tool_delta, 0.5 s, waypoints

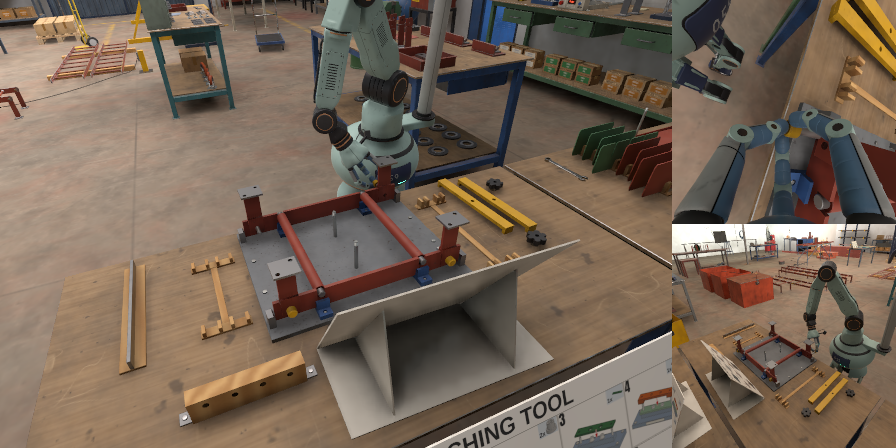R 94 625 1101, 57 82 -4, 24 -21 -95, 8, tips 0 -3 144, 16 6 145, -15 6 145. Base. Camera 676, -2 58 81, 100 4 0

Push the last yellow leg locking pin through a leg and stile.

R497504495494500498492t500503498i481496491m520496490 B500500500
